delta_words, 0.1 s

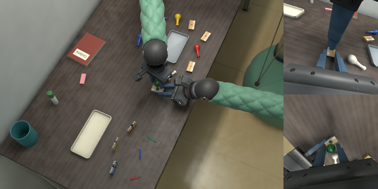R -27 1171 662, 0 100 0, -76 0 65, 34. L -7 1223 652, -78 55 31, 37 0 93, 24. Camera 2022, -7 88 46, 100 8 0

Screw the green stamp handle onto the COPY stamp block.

R right 0 ccw 18 close 9 L right 0 close 23
